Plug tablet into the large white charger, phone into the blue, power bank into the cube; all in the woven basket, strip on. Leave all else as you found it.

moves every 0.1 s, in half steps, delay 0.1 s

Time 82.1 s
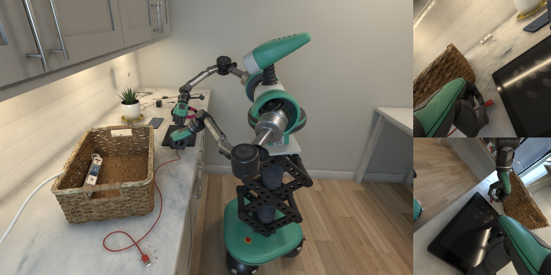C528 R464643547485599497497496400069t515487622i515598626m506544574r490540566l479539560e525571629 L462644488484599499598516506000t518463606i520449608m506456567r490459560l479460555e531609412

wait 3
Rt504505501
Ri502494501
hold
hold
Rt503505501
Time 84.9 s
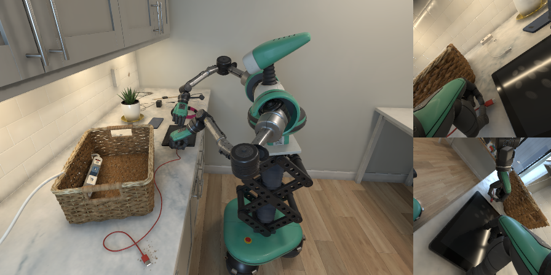C528 R464643548485599497496497400067t515489623i516600626m506544574r490540566l479539560e525571629 L462644488484599499598516506000t518463606i520449608m506456567r490459560l479460555e530609412

Ri500505498
hold
hold
hold
Ri500504498
Rt504504501
Ri500505498
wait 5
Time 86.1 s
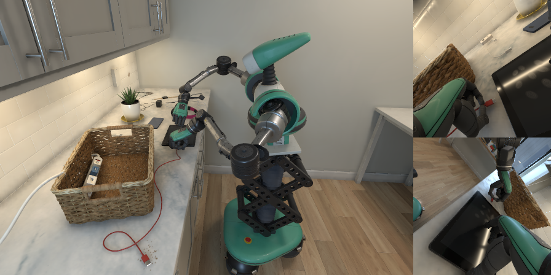C528 R464643548485599498497497400070t515489622i515604624m506544574r490540566l479539560e525571629 L462644488484599499598516506000t518463606i520449608m506456567r490459560l479460555e530609412

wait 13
Ri500503499
hold
hold
Ri500501500 L493508503505502497500
Ri500498501 L489514505510504493500
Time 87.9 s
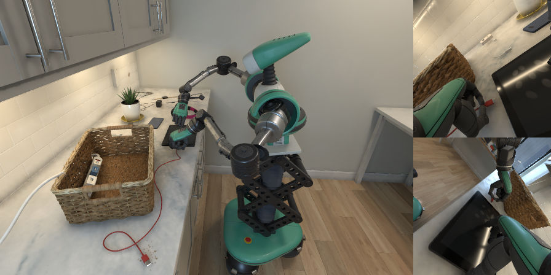C528 R464643548485599498497497400072t515488622i515607623m506544574r490540566l479539560e525571629 L462644488484599499598516506000t518463606i520449608m506456567r490459560l479460555e530609412

Ri500497501 L491512504510504493500
L495506503509504496500
hold
L497500503
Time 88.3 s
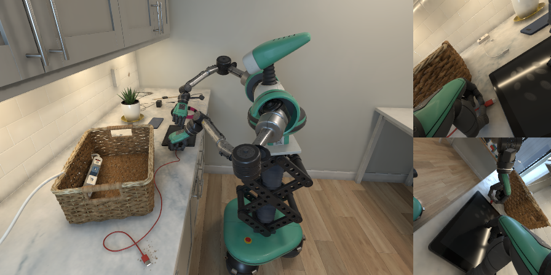C528 R464643548485599498497497400070t515488622i515604624m506544574r490540566l479539560e525571629 L461646489487599507599512504000t518463606i520449608m506456567r490459560l479460555e532608411

hold
L497502503
hold
hold
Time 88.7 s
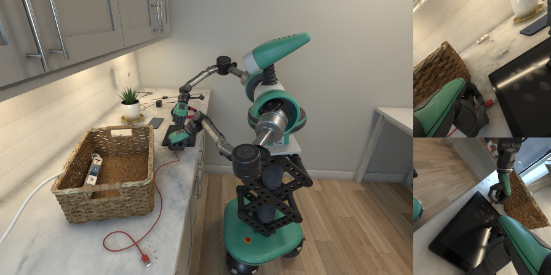C528 R464643548485599498497497400070t515488622i515603624m506544574r490540566l479539560e525571629 L461646490487599507599512504000t518463606i520449608m506456567r490459560l479460555e532609412

L498500501
hold
hold
hold
hold
Ri500501500
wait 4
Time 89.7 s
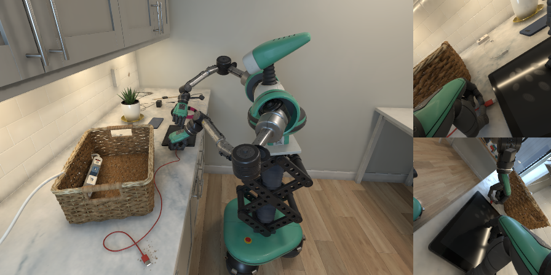C528 R464643548485599498497497400071t515488622i515605624m506544574r490540566l479539560e525571629 L461646490487599507599512504000t518463606i520449608m506456567r490459560l479460555e531609412

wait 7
Ri501499500
hold
hold
Ri500499501
hold
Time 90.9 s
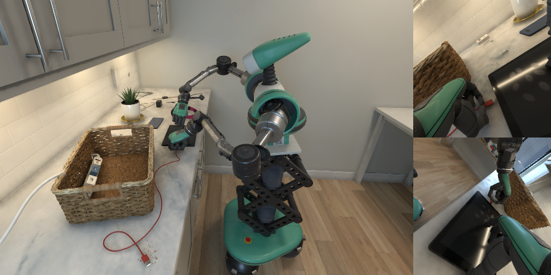C528 R464643548485599498497497400071t515488622i516604624m506544574r490540566l479539560e525571629 L461646490487599507599512504000t518463606i520449608m506456567r490459560l479460555e531609412

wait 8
Ri499499500
hold
hold
hold
Ri500499500
Ri501498500
Ri501497501
Ri501496501
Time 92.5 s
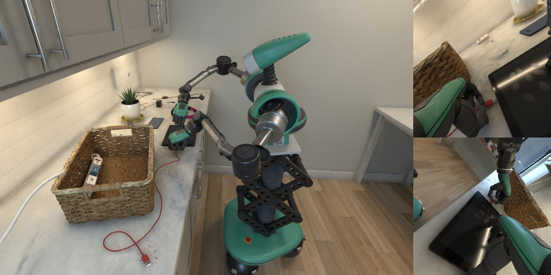C528 R464643548485599498497497400070t515488622i515603624m506544574r490540566l479539560e525571629 L461646490487599507599512504000t518463606i520449608m506456567r490459560l479460555e531609412

Ri500495501
Ri501494502
Ri501494502
Ri501493502
Ri501492502
hold
Ri501492502
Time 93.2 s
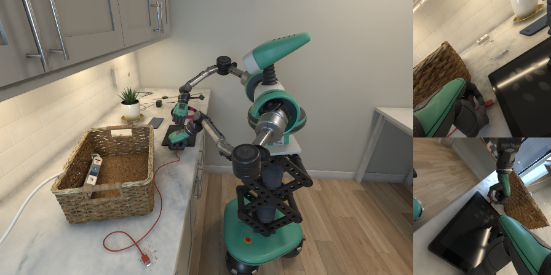C528 R464643547485599497497496400068t515488622i515598626m506544574r490540566l479539560e525571629 L461646490487599507599512504000t518463606i520449608m506456567r490459560l479460555e531609412

hold
hold
hold
hold
Ri500494501
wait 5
Ri501495501
hold
hold
hold
Ri501494501
hold
hold
hold
Rt504506501
Ri502494502
Rt504505501i502493502 L498502501
L497502503
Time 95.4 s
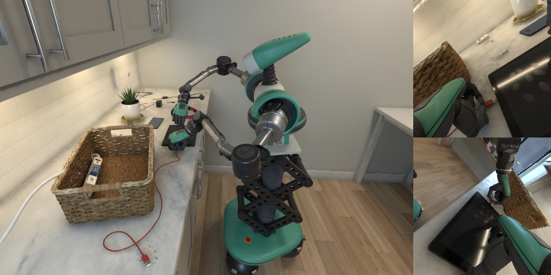C528 R464643548485599497497496400066t515489622i515597626m506544574r490540566l479539560e525571629 L461646490487599507599512504000t518463606i520449608m506456567r490459560l479460555e531609412

L498502505
Ri501494501
Ri501495501 L497500503
Ri501496501 L497500503
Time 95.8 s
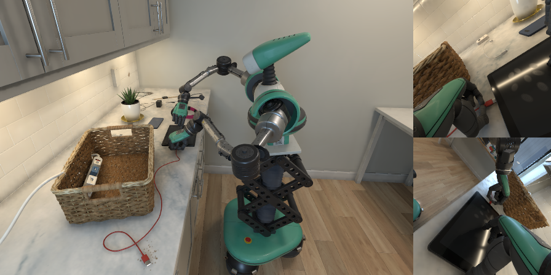C528 R464643548484599497497496400066t516489622i516597626m506544574r490540566l479539560e525571629 L461646490487599507599512504000t518463606i520449608m506456567r490459560l479460555e531609412

L497500503
Ri501497500 L498502505
R501522497i501498500 L499502507t501495497i501505497
R503522497 L500502509t501494497i501506497m500500499r500500499l500500499
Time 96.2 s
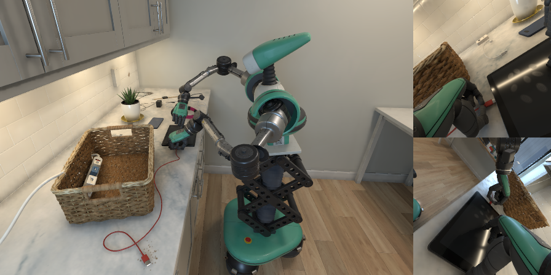C528 R463643547485599497497496400067t516488622i516597626m506544574r490540566l479539560e525571629 L461646491487599507599512504000t517463606i520449608m506456567r490459560l479460555e530610413

R502522495 L499502512
R502522495 L499502512t502493497i501507496
Lt502492496i500508495
Lt502491496
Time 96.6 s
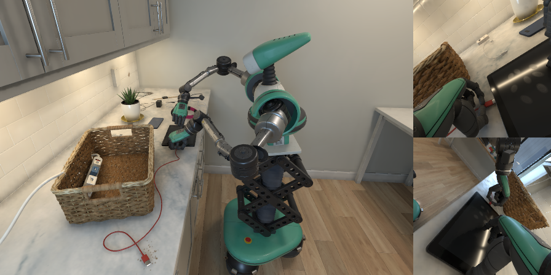C528 R464643547485599496497496400066t516488622i516595626m506544574r490540566l479539560e525571629 L461646491487599506599513505000t517463607i523449608m506456566r490459559l479460554e530610413

R502522499i500499500 Lt502491495i497507495
Lt503490495i498508495
Lt503490494i499509494
Lt505489494i502511493
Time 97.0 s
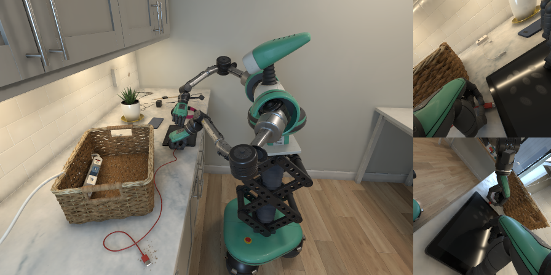C528 R464643547485599496497496400066t515488622i516596626m506544574r490540566l479539560e525571629 L461646492487599507599512504000t514462606i519449608m506456566r490459559l479460554e530610413

Ri500498501
Lt505488493i503512492r499499499l500499500
Ri500497501
Lt505486492i503513491m500500499l500499499
